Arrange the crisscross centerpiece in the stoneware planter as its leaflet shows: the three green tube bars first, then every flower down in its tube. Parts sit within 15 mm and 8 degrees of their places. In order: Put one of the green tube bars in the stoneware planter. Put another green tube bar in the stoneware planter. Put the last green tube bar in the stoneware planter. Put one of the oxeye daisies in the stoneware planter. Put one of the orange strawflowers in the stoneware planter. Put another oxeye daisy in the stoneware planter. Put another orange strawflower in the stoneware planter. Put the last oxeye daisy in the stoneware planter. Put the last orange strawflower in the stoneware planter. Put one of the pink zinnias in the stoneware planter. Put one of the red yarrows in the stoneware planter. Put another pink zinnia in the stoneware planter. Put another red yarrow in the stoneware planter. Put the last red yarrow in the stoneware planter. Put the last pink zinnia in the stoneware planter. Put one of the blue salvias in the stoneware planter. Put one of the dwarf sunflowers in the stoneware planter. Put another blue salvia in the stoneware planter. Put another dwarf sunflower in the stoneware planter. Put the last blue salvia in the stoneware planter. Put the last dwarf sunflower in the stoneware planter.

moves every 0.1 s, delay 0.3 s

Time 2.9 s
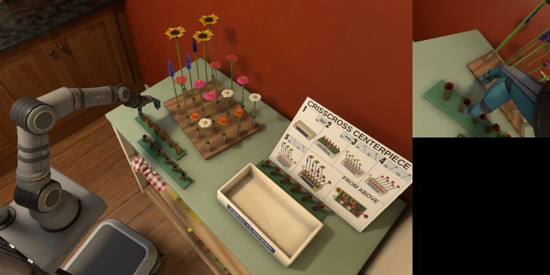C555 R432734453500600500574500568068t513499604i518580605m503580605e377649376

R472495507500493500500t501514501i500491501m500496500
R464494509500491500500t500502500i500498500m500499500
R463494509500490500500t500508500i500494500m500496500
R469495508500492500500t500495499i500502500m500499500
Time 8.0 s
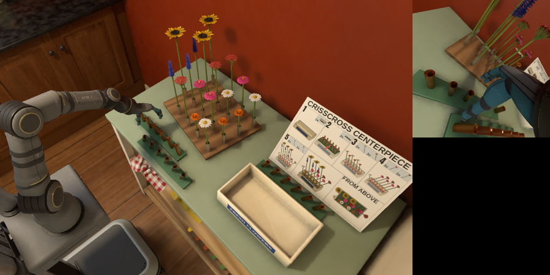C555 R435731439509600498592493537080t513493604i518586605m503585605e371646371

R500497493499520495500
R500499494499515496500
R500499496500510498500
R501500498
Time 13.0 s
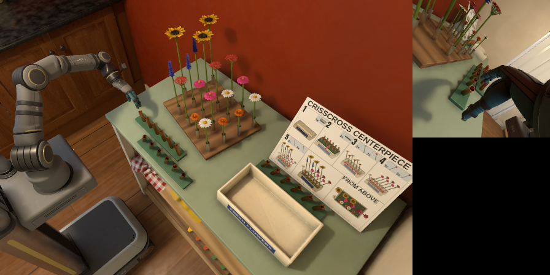C555 R414733465524594475564466432080t513493604i518586605m503585605e346666432

hold
hold
R500499500
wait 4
R503508497
R505516494
R507525492
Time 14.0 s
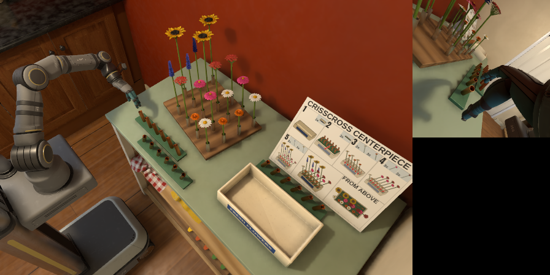C555 R414733465523594475564465432080t513493604i518586605m503585605e346667432

R508529491
R507529492
R505524495
R500516500
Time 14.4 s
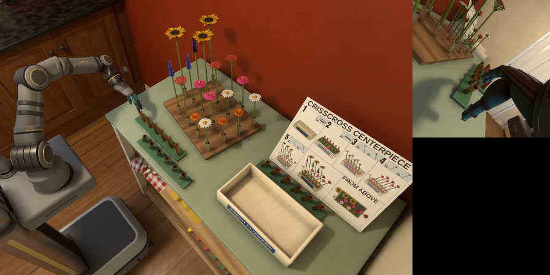C555 R415738464523594475564465431080t513493604i518586605m503585605e346668433

R494508506
R489503512
R484501517
R479500522
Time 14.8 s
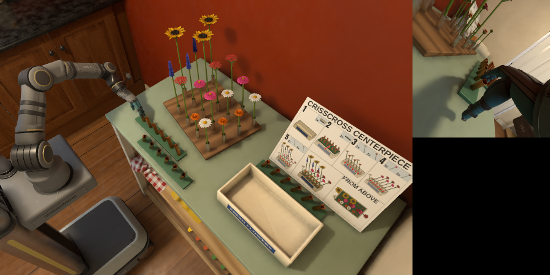C555 R416745463523594474564465431080t513493604i518586605m503585605e347671435

R476500526
R474500528i500498501
R474500529i500497501
R478500524
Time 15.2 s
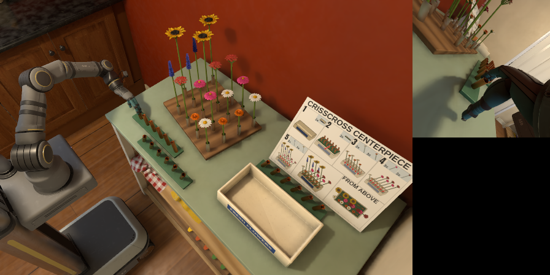C555 R411745468523594475564465431081t513493604i518587605m503585605e346673436

R484500517
R492497508i500497501
R498491502
R498479502
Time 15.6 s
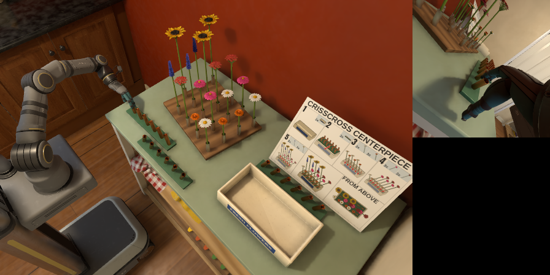C555 R403745477524594474564465431080t513493604i518586605m503585605e345678439

R495467505
R493463508i499500500
R493465508i500501499
R496476505i500502499
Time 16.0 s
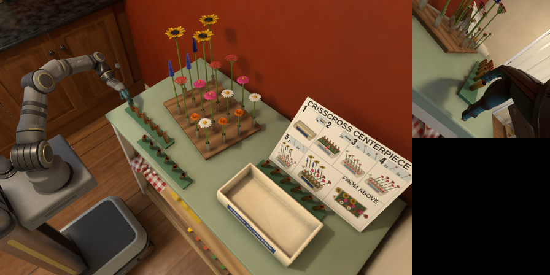C555 R402743478523594475564465432079t513493604i518584606m503585605e344679439

R498487502
hold
hold
hold
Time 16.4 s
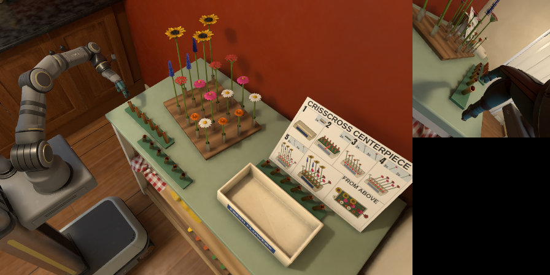C555 R399732481523594475564466431078t513493604i518582606m503585605e344676438

R505498498500497501500t500503500i500503499m500498500
R509495496500493502500t500505500i500500499m500495500
R515492492500487503500t500505500i500500499
R520490489500482504500i500501499m500496500
R524489488501478505500i500503498
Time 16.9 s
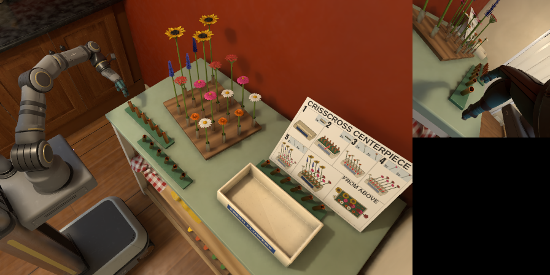C555 R400731481523594475565466432076t513495605i518582606m503584605e344676437

R526488487501476506500m500499500
R526488488501476506500t500502500i500507498
R526489488500476506500t500509501i500502500m500497500
R527490488500476506500t500499500i501503499m500500499
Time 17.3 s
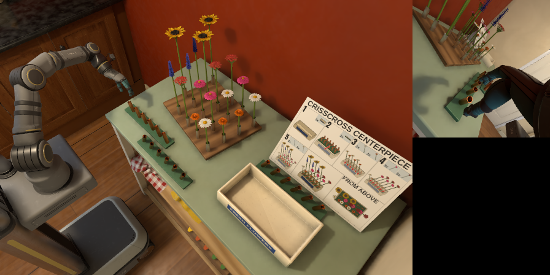C555 R406728478524595480578469446068t513499605i517579607m504580605e343668433

R527491488500476507500t500497500m500501500
R528492488500476507500i500500499
R528494489501476506500i500498499
R529496488501476506500t500501500i500501500m500499500
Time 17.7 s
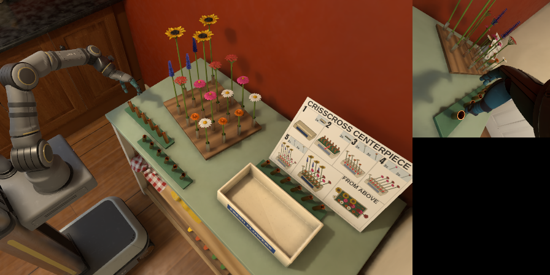C555 R414725475521597486592475468065t513502605i518581606m504578605e344657424

R529498488501476506500t500509501i500497501m500496500
R531499487500476506500t500501500i500499500m500499500
R531501487500476506500t500505500i500494500m500498500
R528503486501476506500t500495499i500500499m500502500
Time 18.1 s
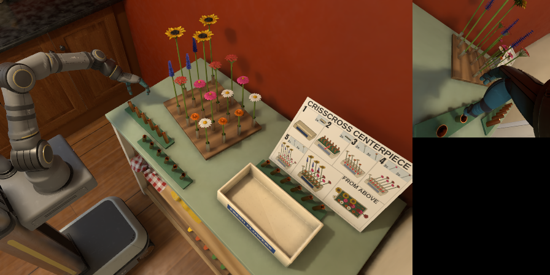C555 R422723471517598491598482494068t513500605i518582606m504579605e348651416

R524505484501475506500t500496499
R517508480501475506500
R511509477501476506500
R503512474501476506500
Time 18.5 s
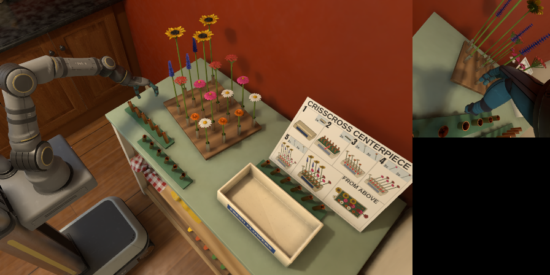C555 R430724468513599494598488516061t513503605i518577606m504578605e353647409

R497513472501476506500
R492515470501476505500
R488515469501477505500
R488513473500481504500
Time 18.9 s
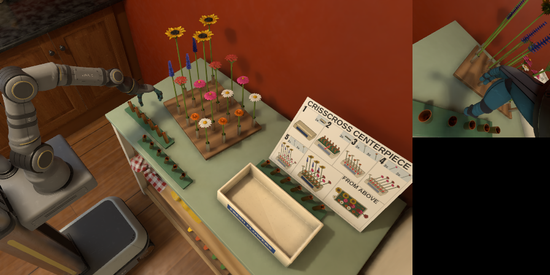C555 R434728461506600498589495545068t513499604i518579605m504579605e358644402

R489511478500485503500
R493507486500490502500
hold
hold
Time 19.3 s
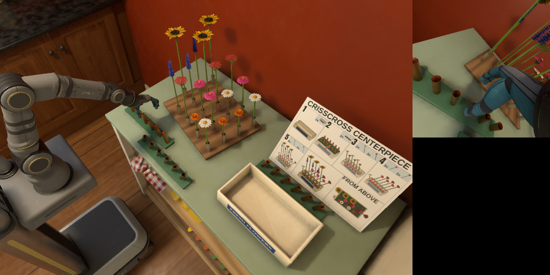C555 R430732452501600500576499565068t513499604i518579605m504579605e361642392

hold
hold
hold
R500508500
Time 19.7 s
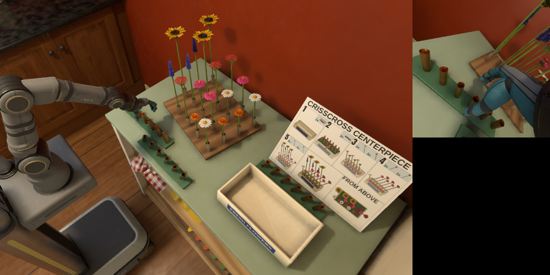C555 R429734449500600500572500569068t513499604i518579605m504579605e362642388

R500517500
R500530500
R501538500
R501539500
R501535500
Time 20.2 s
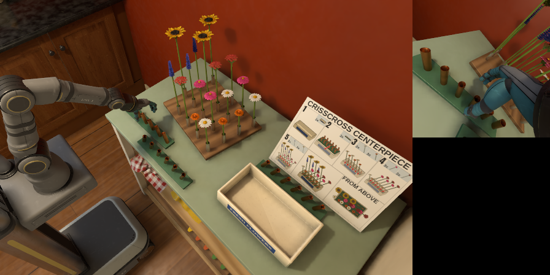C555 R429735449500600500572500570068t513499604i518579605m504579605e363642389

R500528500
R500521500
R500513500
hold
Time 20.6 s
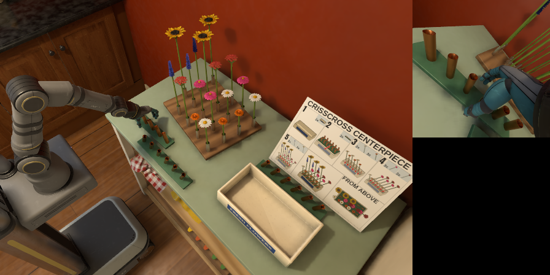C555 R429747449500600500572500569068t513499604i518579605m504579605e371645391

hold
hold
hold
Rt500506500i500495500m500495500
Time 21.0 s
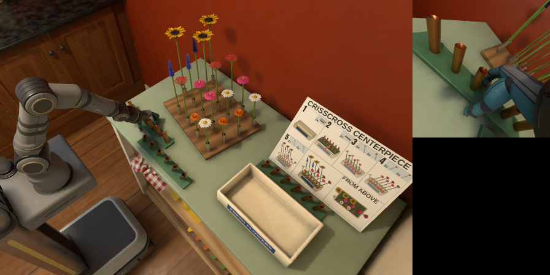C555 R429752449500600500572500569068t513499604i518579605m504579605e375647392

hold
Rt500506500i500495500m500495500
Rt500506500i500495500m500495500
Rt500506500i500495500m500495500
Rt500505500i500495500m500495500
Rt500505500i500499500m500495500
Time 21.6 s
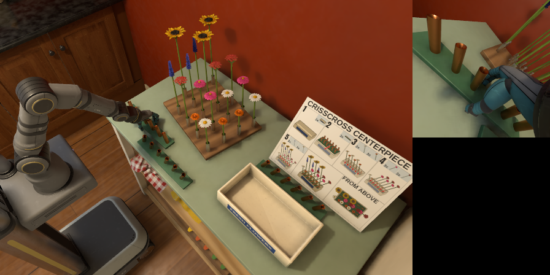C555 R429752449500600500572500569059t513504604i518575605m504576605e375647392

Rt500499500i500501500m500495500
Rt500506500i500496500m500499500
Rt501518498i500488499m500495499
Rt502529494i499481497m500491498
Rt502531493i499480497m500490498
Rt502531492i499479496m500488498
hold
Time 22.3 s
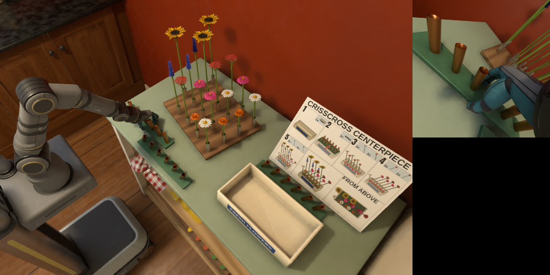C555 R429752449500600500572500569047t513510604i518570605m504571605e375647392

R501498500
R501494500
R501488500
R501482500
R500478500
R500476500
R500480500
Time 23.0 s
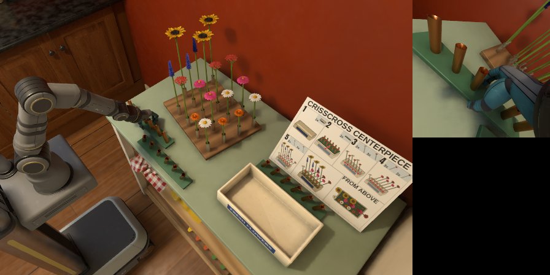C555 R429751449500600500572500570046t513511605i517569605m503570605e374647392

hold
hold
hold
hold
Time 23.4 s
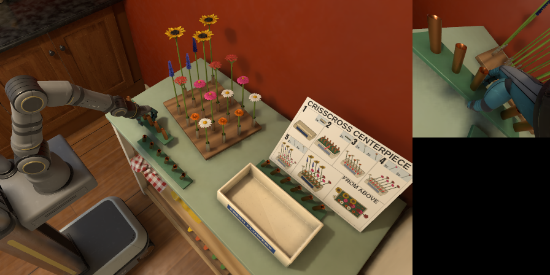C555 R429744449500600500572500569046t513511605i517569605m503570605e369644391

R508492495
R517484491499500500500
R530472483499501500500
R539463478
R544456472499501501500
